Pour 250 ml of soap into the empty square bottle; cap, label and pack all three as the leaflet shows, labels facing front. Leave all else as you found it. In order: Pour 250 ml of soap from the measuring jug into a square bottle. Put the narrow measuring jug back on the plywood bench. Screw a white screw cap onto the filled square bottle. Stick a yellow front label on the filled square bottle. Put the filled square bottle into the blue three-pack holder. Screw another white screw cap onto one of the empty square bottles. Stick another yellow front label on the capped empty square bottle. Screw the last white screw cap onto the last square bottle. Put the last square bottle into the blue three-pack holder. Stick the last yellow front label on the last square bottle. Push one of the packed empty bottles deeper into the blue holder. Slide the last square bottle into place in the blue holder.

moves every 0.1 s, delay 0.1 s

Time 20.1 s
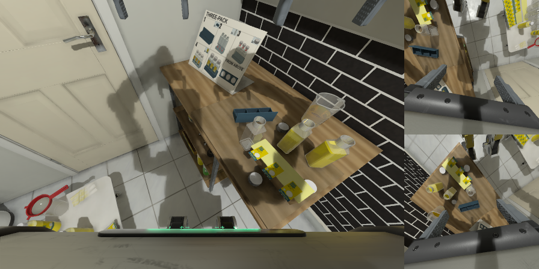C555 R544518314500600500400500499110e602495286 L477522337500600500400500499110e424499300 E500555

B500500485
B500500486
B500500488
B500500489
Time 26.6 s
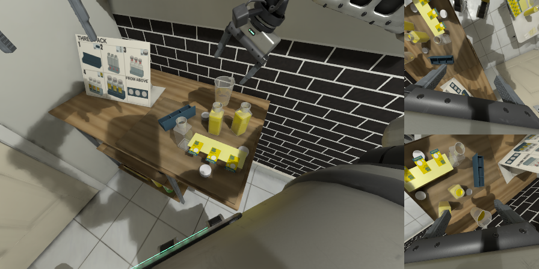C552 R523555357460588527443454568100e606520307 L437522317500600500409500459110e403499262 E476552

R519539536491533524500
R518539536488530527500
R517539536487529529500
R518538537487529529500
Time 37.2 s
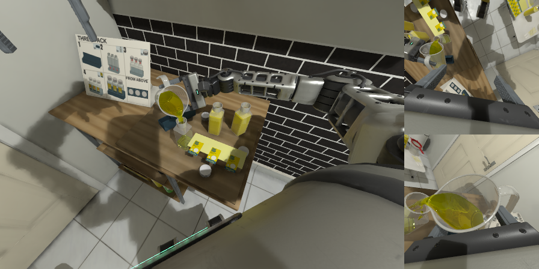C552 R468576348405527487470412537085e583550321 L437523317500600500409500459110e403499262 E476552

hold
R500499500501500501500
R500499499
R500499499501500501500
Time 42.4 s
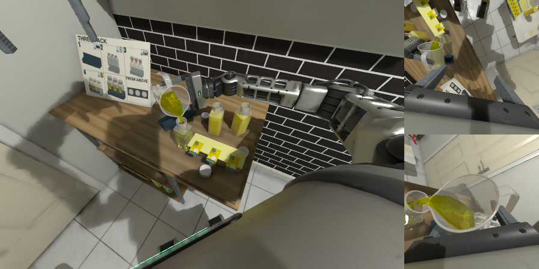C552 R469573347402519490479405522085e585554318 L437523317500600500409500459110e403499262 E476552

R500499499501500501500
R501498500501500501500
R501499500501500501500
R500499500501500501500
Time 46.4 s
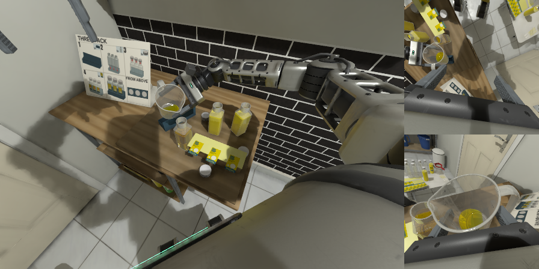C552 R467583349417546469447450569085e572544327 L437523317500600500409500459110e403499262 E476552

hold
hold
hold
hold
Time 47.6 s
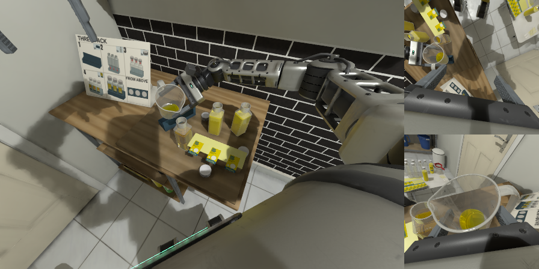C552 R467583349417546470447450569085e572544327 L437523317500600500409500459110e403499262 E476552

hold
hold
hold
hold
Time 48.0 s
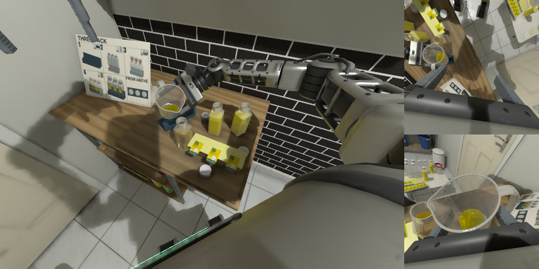C552 R467583349417546470447450569085e572544327 L437523317500600500409500459110e403499262 E476552

hold
hold
hold
hold
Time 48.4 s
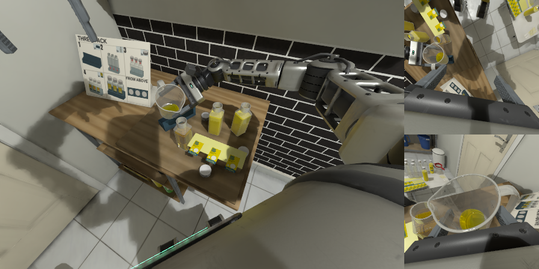C552 R467583349417546470447450569085e572544327 L437523317500600500409500459110e403499262 E476552

hold
hold
hold
R500497500506500504500
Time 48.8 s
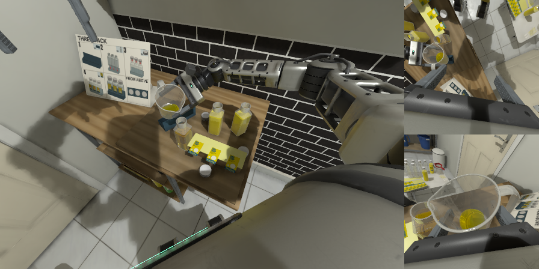C552 R467583349417546469447450569085e572544327 L437523317500600500409500459110e403499262 E476552

R500495500512500509500
R501494500514500511500
R501494500514500510500
R500493499514500510500
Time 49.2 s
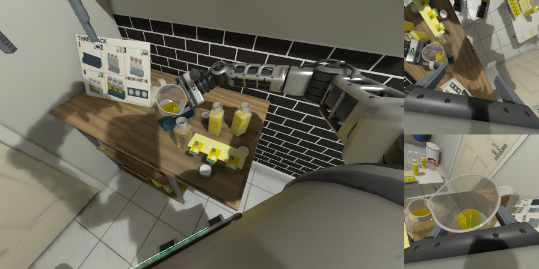C552 R467581349411540477454434560085e576546325 L437523317500600500409500459110e403499262 E476552

R500492499515500510500
R501491498515500510500
R502490498514500510500
R502490497513500510500
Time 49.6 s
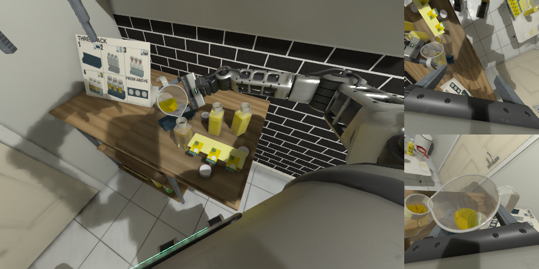C552 R468577348406530485467415541085e582551321 L437523317500600500409500459110e403499262 E476552

R502490497513500509500
R502492497511500507500
R502493497508500506500
R501494498507500505500
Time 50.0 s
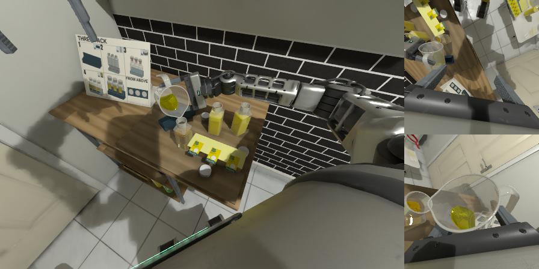C552 R469574347403521489477406527085e585555318 L437523317500600500409500459110e403499262 E476552

R501494498507500505500
R501496498
hold
hold
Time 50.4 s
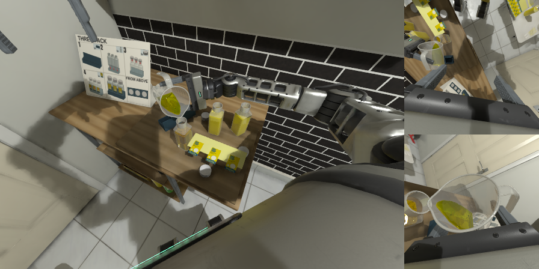C552 R469572346402517491481404521085e586557316 L437523317500600500409500459110e403499262 E476552

hold
hold
R500500500
R498504502495500497500
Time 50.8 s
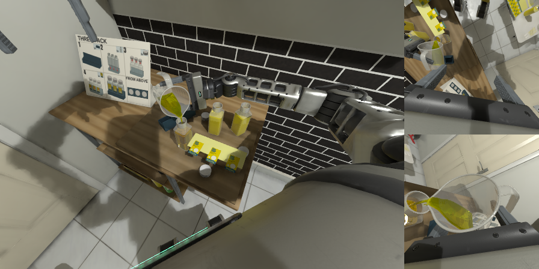C552 R469572346402517491481404521085e586556316 L437523317500600500409500459110e403499262 E476552

R497509504489500493500
R497511504486500490500e491484512
R498511503484500489500
R499510503483500489500
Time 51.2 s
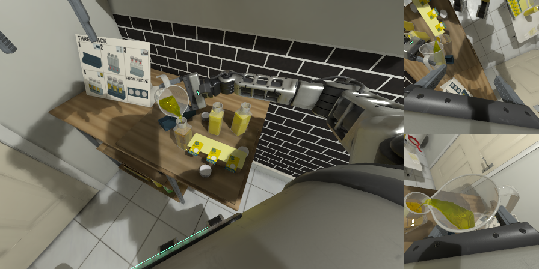C552 R468576348405528486469413539085e583551320 L437523317500600500409500459110e403499262 E476552

R499511503483500488500
R498511502483500488500
R499510501482500487500
R500509500481500487500
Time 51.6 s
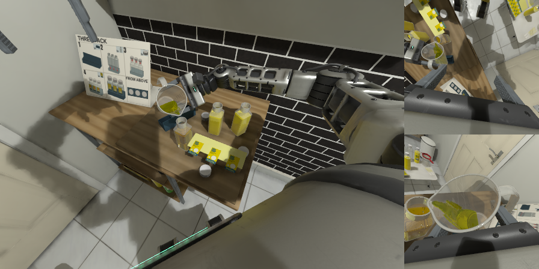C552 R467581349411540477455433559085e577547324 L437523317500600500409500459110e403499262 E476552

R500507500482500487500
R500505500488500492500
R500501500
hold
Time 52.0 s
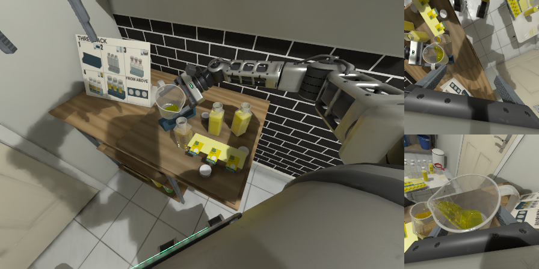C552 R467583349417546469448451570085e573544327 L437523317500600500409500459110e403499262 E476552

hold
hold
hold
hold
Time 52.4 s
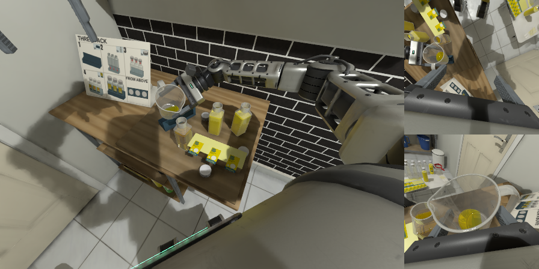C552 R467583349416546470448451569085e573544327 L437523317500600500409500459110e403499262 E476552

hold
hold
hold
hold
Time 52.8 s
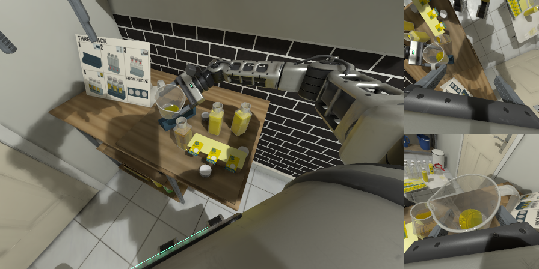C552 R467583349416546470448451569085e573544326 L437523317500600500409500459110e403499262 E476552

hold
hold
hold
hold
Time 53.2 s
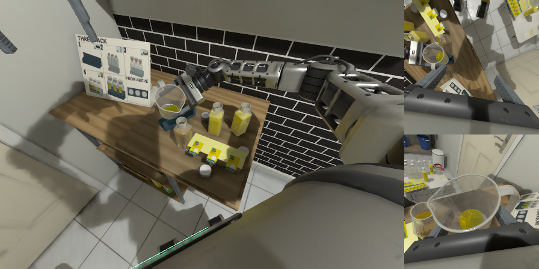C552 R467583349416546470448451569085e573544326 L437523317500600500409500459110e403499262 E476552

hold
hold
hold
hold
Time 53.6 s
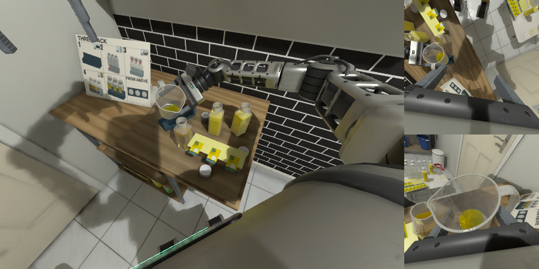C552 R467583349416546470448451569085e573544326 L437523317500600500409500459110e403499262 E476552

hold
hold
hold
hold
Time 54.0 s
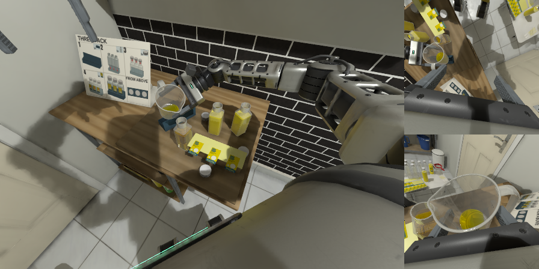C552 R467583349416546470448451569085e573544327 L437523317500600500409500459110e403499262 E476552

hold
hold
hold
hold
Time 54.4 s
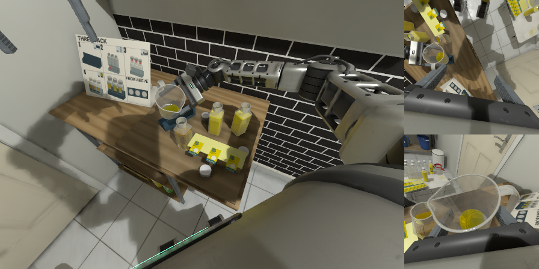C552 R467583349416546470448451569085e573544327 L437523317500600500409500459110e403499262 E476552

hold
hold
hold
hold
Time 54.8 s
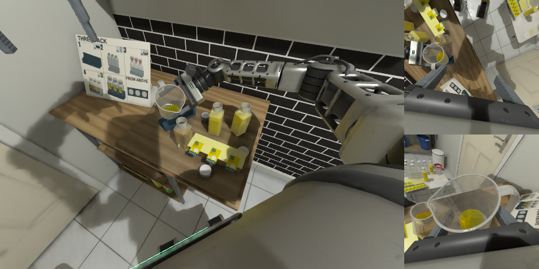C552 R467583349416546470448451569085e573544326 L437523317500600500409500459110e403499262 E476552

hold
hold
hold
hold
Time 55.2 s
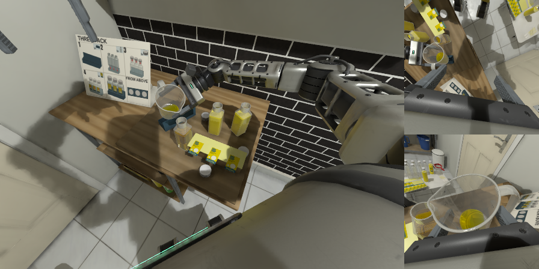C552 R467583349416546470448451569085e573544326 L437523317500600500409500459110e403499262 E476552

hold
hold
hold
hold
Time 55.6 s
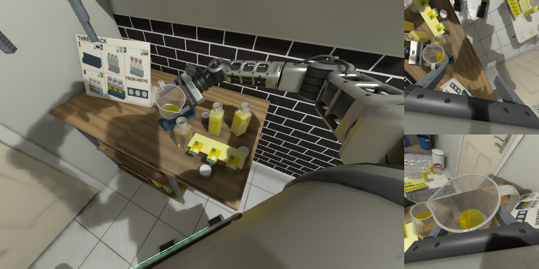C552 R467583349416546470448451569085e573544327 L437523317500600500409500459110e403499262 E476552

R505500521496508498500
R510501542493516496500
R515500552492519495500
R518500551493520495500e499489503
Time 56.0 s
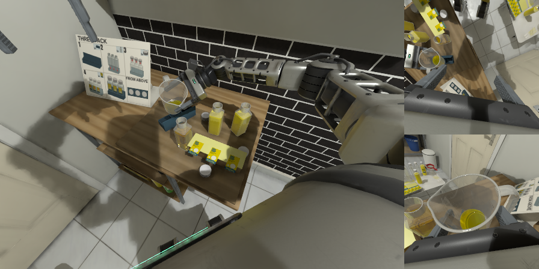C552 R471584363414548481459459582085e572543327 L437523317500600500409500459110e403499262 E476552

R523500547493520496500
R527500542492521498500
R530500538492521499500
R532500536493520500500
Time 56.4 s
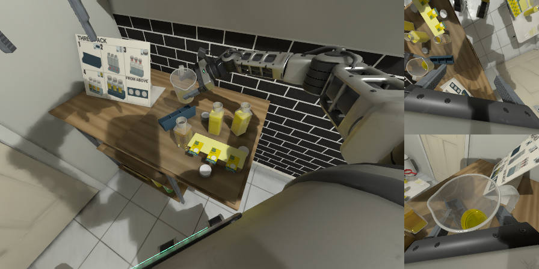C552 R480583379413550499481469593085e573540327 L437522317500600500409500459110e403499262 E476552

R534501536493520500500
R535502534492520500500
R536504531492520500500
R537508527492521500500
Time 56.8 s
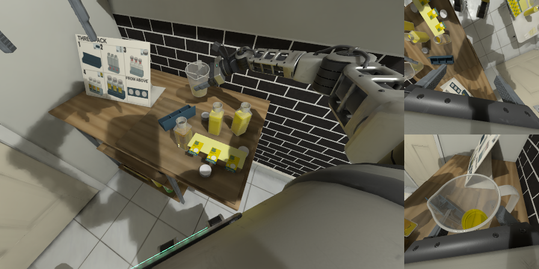C552 R496584396417552521513482597085e579539325 L437522317500600500409500459110e403499262 E476552

R539513523493521502500
R541518520494520504500
R540522516494520505500
R537524512494520505500e514506491
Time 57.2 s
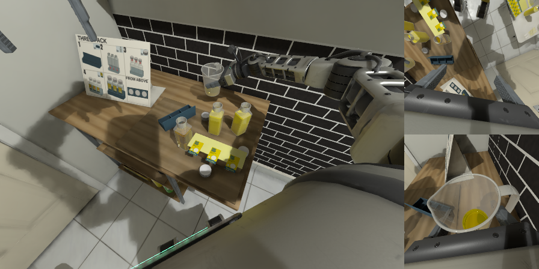C552 R513592405424551540543493590085e586542321 L437522317500600500409500459110e403499262 E476552

R533525508495517504500
R528525506497513503500
R517524504498507502500
R507520501
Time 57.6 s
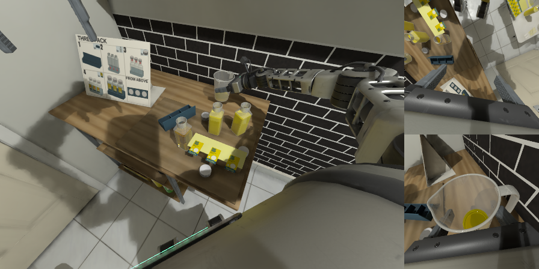C552 R525602408430550551559501580085e589546319 L437522317500600500409500459110e403499262 E476552

R501514500
R500509500500500499514
R499505500
hold
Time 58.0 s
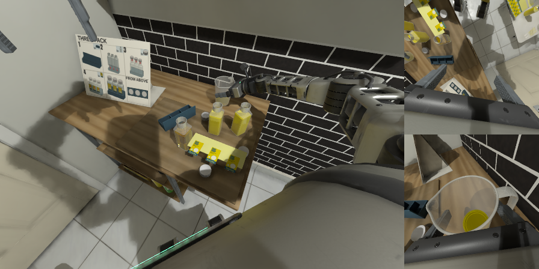C552 R525607408430550551560500580099e587549319 L437522317500600500409500459110e403499262 E476552

hold
hold
hold
hold
